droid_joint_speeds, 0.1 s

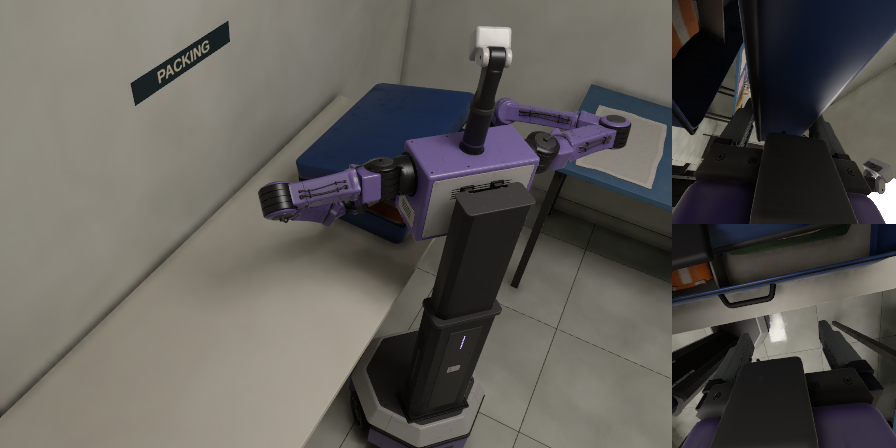R joints 101 88 68 135 -76 -79 28, 395 -276 192, 19 18 -97, 67 -75 -1, 94. L joints 74 92 48 131 38 -56 -46, 291 148 217, 30 -95 11, 18 17 97, 75. Torso joints 833. Base. Camera -1096 804 1535, 67 -25 -70, -30 -95 5

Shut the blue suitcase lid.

[0.00, 0.00, 0.00, 0.00, 0.00, 0.00, -0.01, 0.00, -0.05, -0.17, -0.07, -0.12, 0.09, -0.03, -0.32, 0.22, 0.000, 0.000, 0.000, 0.00]
